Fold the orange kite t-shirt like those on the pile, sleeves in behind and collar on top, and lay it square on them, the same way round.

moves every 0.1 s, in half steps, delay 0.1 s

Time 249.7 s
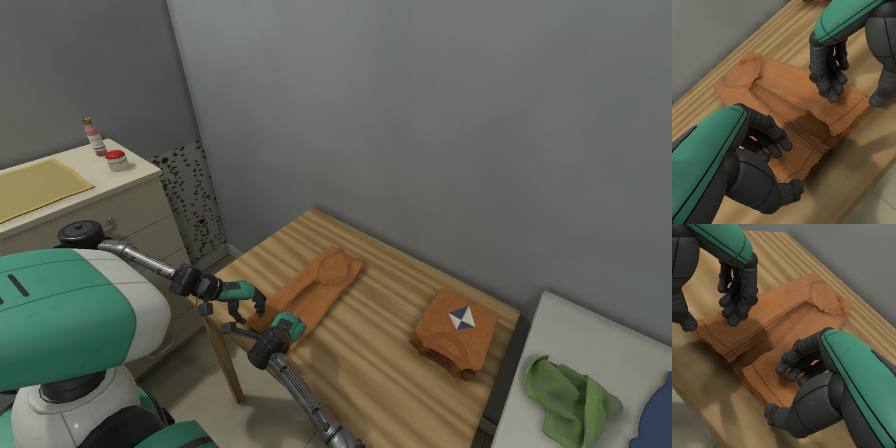C539 R468695365489599513532491594033t515523625i521571625m504571625r487572622l473574610e516654266 L445695384515599492414509449033t515477624i521429625m504430625r487428621l472426610e338648409

hold
R502510501498500499500 L502508501t500501500i500499500m500499500
R503520502t500499500i500501500m500501500r500501500l500501500 L503518502499500502500m500498500r500499500l500499500
R502520501497500501500 L503522504
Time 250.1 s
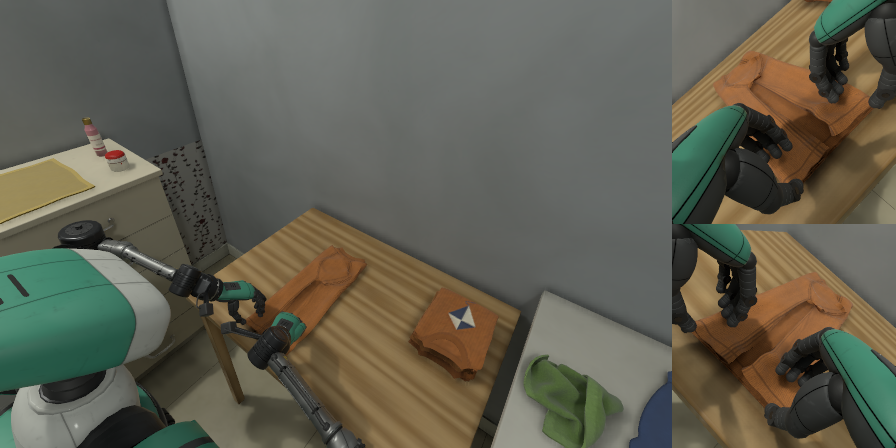C539 R469696365489599513532491594033t515523625i521571625m504571625r487572622l473574610e516655266 L445695384515599492415509449033t515477624i521429625m504430625r487428621l472426610e338648409

R500516500 L501518503499500502500t500501500
R500514500 L500512500
R500512500 L501510498
R500508500 L500508500
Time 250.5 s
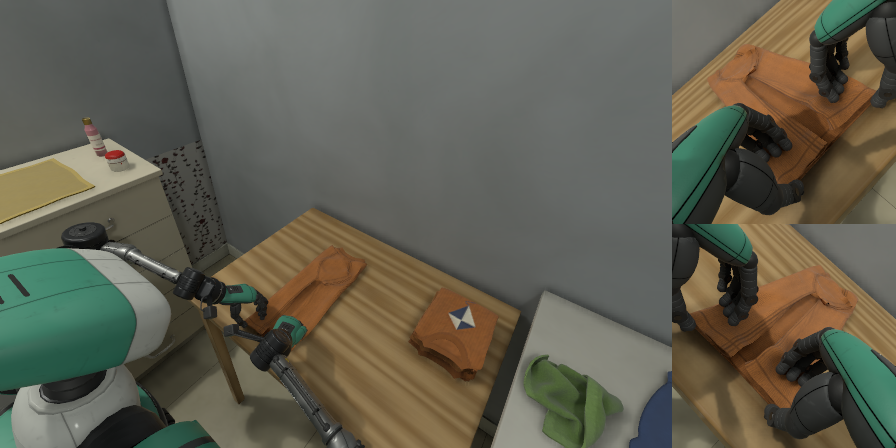C539 R469700365489599511532493594035t515522625i521572625m504572625r487573622l473575610e516656266 L445700384513599492415507449035t515478624i521428625m504428625r487427622l472426610e339650409

R500506500 L500508500
R500506500
R500506500 L498504499
hold
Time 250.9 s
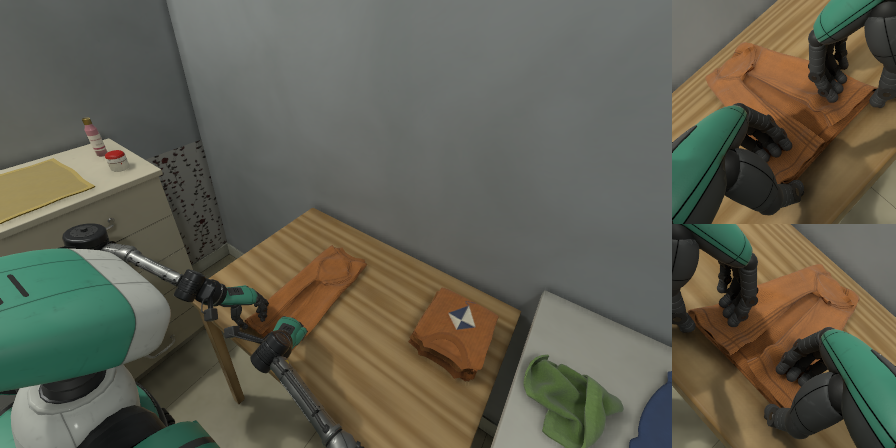C539 R469701365489599512532492594035t515522625i521572625m504572625r487572622l473575610e516657266 L445701384514599492415507449035t515478624i521428625m504428625r487427622l472426610e339650409

Rr500500499 L500502500
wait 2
Rt500502500r500497500l500498500 Lt500499500r500503500l500502500
Rt501506499i500497500m500499500r500494501l500494500 Lt500494499i500502500m500501500r500506500l501505500
R500504500t501512498i500495499m500498500 L502502501t501489498i500505499m500502500r500505500
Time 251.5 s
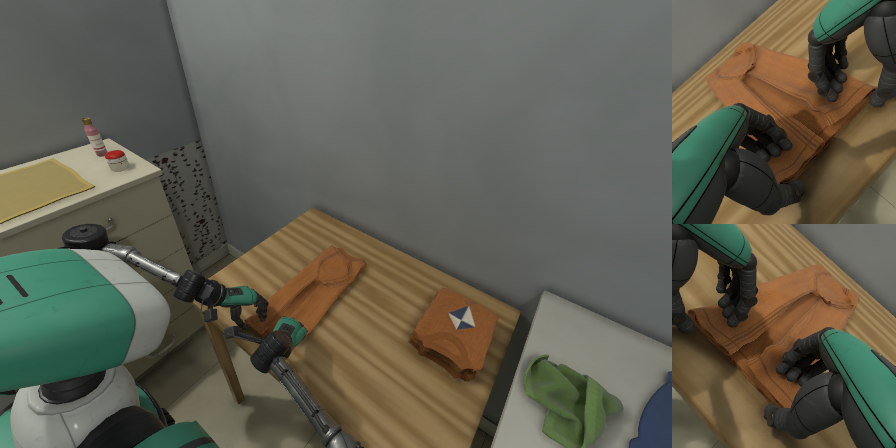C539 R469701365489599512532492594033t515523624i521571625m504572625r487570621l473572610e516657266 L445701384514599492415508449034t515477624i521428625m504428625r487430622l472428610e338650409

Rt502518495i500491498m500495499 Lt502482495i500509498m500505499l500504500
R500502500t501513497r500497500l500498500 L502500501t501484496i499509498m500505499r500502500
Rt500505499r500497500l500497500 Lt501491498m500505499r500503500l500503500
Rt499497502i500500501r500497500 Lt500500501i500501500m500503500r500503500
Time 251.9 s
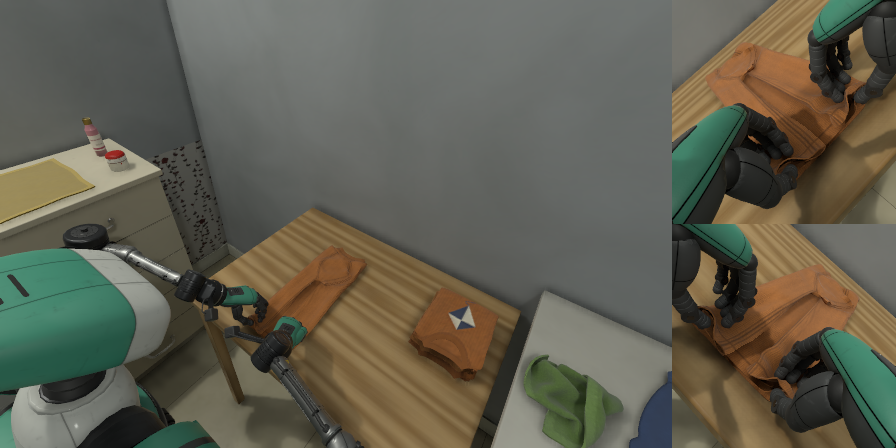C539 R469701365489599512532492594011t516539621i521563623m504568624r487566622l473568610e516657266 L446701384514599492415507449009t516459620i520438623m504432624r487434622l472432610e339650409

Rt499495502m500499501r500497500l500497499 Lt499504502i500499501r500503500l500503500
R500502500t499495502i500502501r500498500l500499500 Lt499506502i500498501r500501500
Rt499494501r500500499l500501500 Lt499507502i500498501m500501501r500499500l500499500
Rt499493502i500502501r500502500l500503500 L502500501t499509502i500497501m500500501r500497500l500497500
R500502500t500496501r500501500l500502500 Lr500499500l500498500
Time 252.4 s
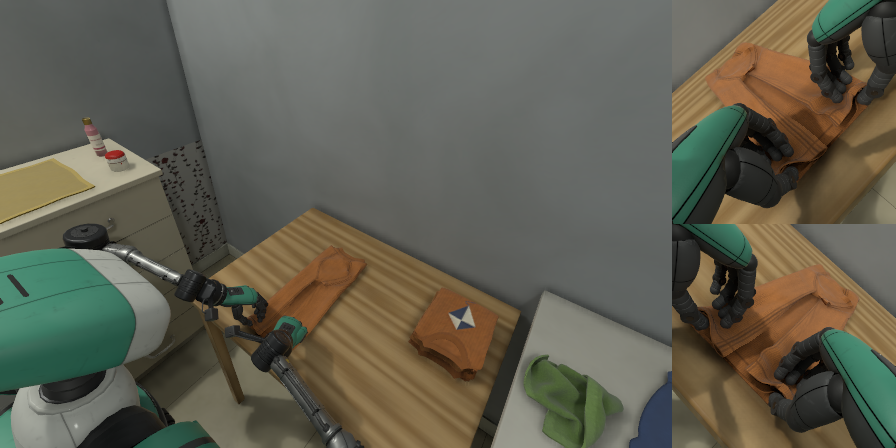C539 R469701366489599512532492594018t515532623i521565625m504566625r487564621l473566609e516657266 L446701384514599492415507449016t515466623i520436624m504433625r487435621l472434610e339650409

Rt500500501i500501500m500501500r500498500l500498500 Lt500501501r500502500l500502500
Rt501507498i500497499m500499500r500496500l500496500 L502502501t500494499i500502500r500504500l500504500
R501502503t501513496i500494498m500497499 Lt501486496i500506498m500502499
R501502503500500500500t502519493i499491497m500496499 Lt502479493i500511497m500505499
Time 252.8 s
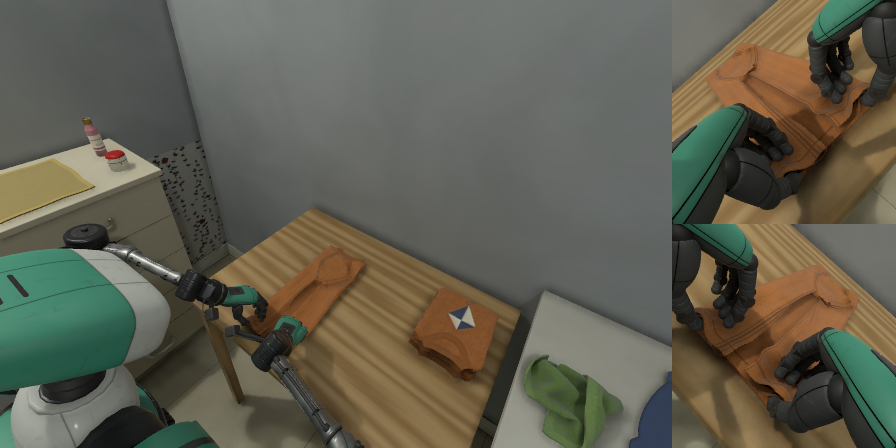C539 R469701366489599512532492594017t515533623i521564625m504566624r487563622l473565609e516657267 L446701385514599492415507449017t515467623i520436625m504435625r487437622l472435610e339650409

Rt503524490i499487496m500494498 L502500501501500498500t503476490i500513496m500507498r500502500l500501500
Rt503521490i499488496m500494498 Lt502481491i500510496l500501500
R500502500502500501500t503519490i500487495m500494498r500499500l500499500 Lt502483492i499512496m500506498r500502500l500502500
Rt502519491i500485495m500494499r500498500l500498500 Lt502483492i499513496r500502500l500503500
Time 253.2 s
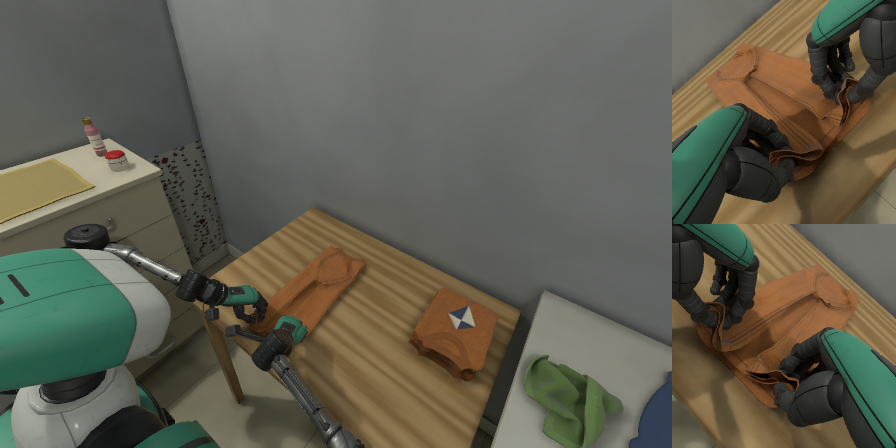C539 R469701366490599512532492594000t516546619i520560624m504562623r487561621l473564609e516657267 L446701385514599492415508449000t516454620i521440624m504439624r487439621l472436610e339651409

Rl500497500 L500500500501500498500m500505499r500502500
R500502500501500498500t502519490i499484494m500493498r500498500 Lt503482491i500515495m500506498r500503500l500503500
Rt502519490i498483494r500497500l500497500
R500502500502500501500m501493498 L502500501501500498500
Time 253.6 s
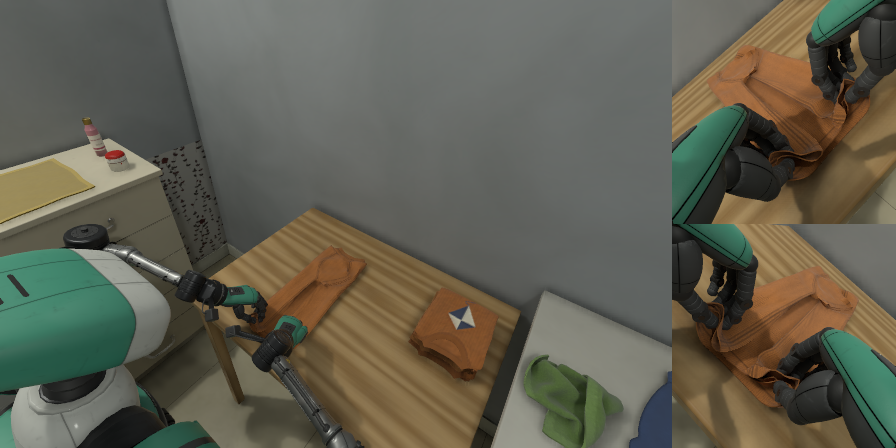C539 R469701366490599513532490594000t517548620i522561625m504561624r487559621l473561609e516657267 L446701385515599493415509449000t516454620i521440625m504441624r487442622l472440610e339651409

R500502500502500501500t502520489i499482493 Lt503480490i499516494m501506498r500502500l500501500
Ri500481493m501492498r500498500l499499500 L500500500501500498500t503479489i499517494m501507498
Rt503521489m500492497 Lt503478488i499518493
R500502500503500499500r500498500l500499500 L500500500501500498500t503477487m500508497r500502500l501501500
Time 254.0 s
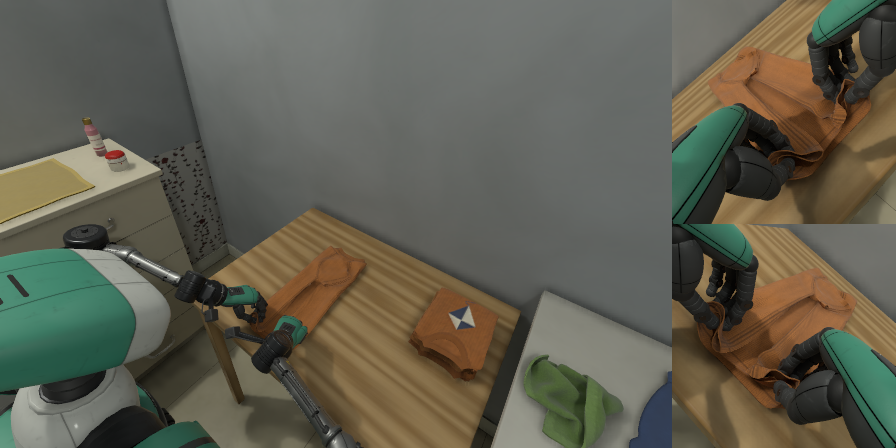C539 R469701366490598514532489594000t517548620i521561625m504559624r487558622l473559609e516657266 L447701385516598494415511449000t517454621i522440625m504441624r487443622l472441610e338651409

Rt502522488i499481492m500492497r500498500l500498500 Lt503476487i498519493l501502500
Ri498480492r500498500 L500500500501500498500
Ri498480492
Rm501492497 Li498520492m501508497r500501500l500501500
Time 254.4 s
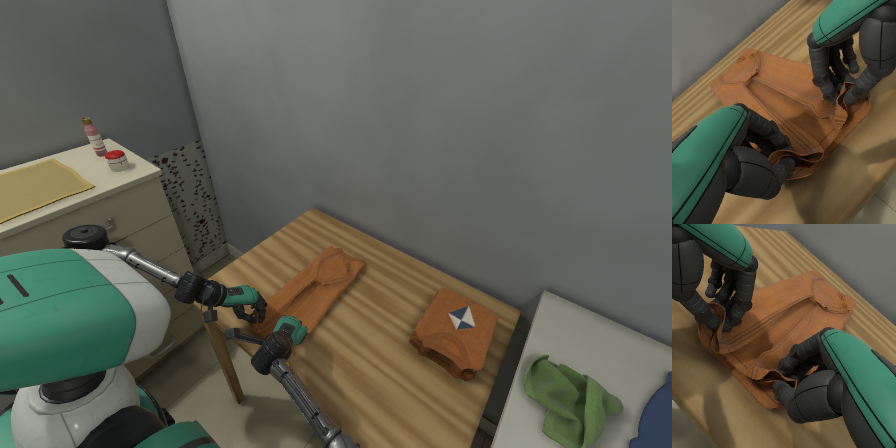C539 R469701367491598516532488594000t517548620i520561625m504559624r487556622l472557609e516657266 L447701385517598494415512449000t516453621i522440625m504442624r487445622l473443610e338651409

Rt503522488r500498500 Lt503475486
R501502498
R502498501i499479492 L501496503r500501500
R504490505m500491496 L503490506i500521491m500508496l500501500
R507482508l500499500 L507482508r500501500
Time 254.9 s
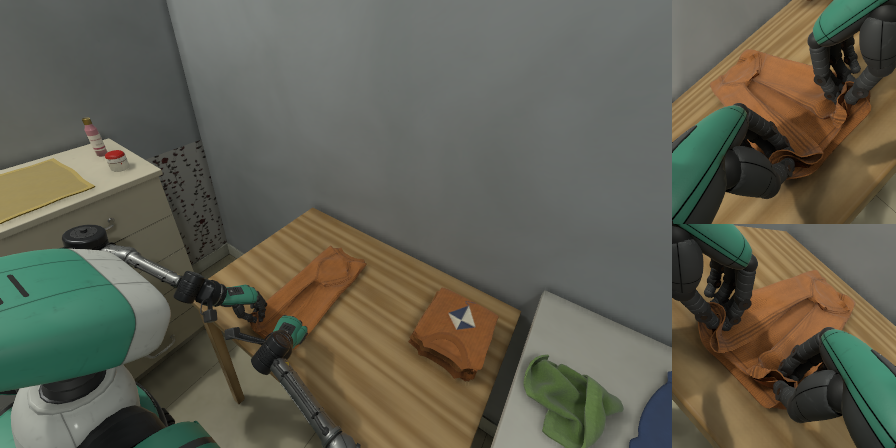C539 R470700367491598515532488594000t516548620i519561626m504559625r487554622l472557609e516657266 L447700385517598494415512449000t516453621i522440626m504442624r487446622l473444610e338651409

R509478509t503523487 L509476509
R509476509 L509474512i495519492m501509496r500501500
R508474511 L508474511
R509476512e503484506 L509476509i495519492
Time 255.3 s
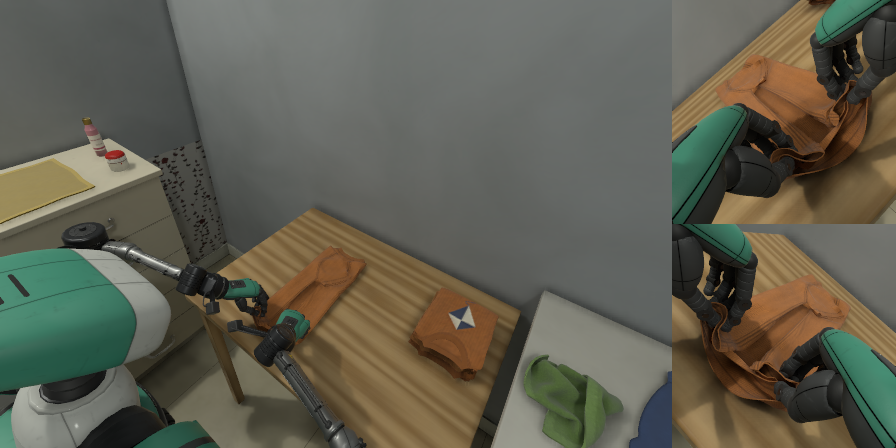C539 R472695369491598516532488594000t516548620i518561626m503558625r487554622l472556609e516655267 L449695388517598494415512449000t515452621i522441625m503443624r487447622l473445610e339649409

R509480509 L507480508
R504488505 L504488505
hold
hold
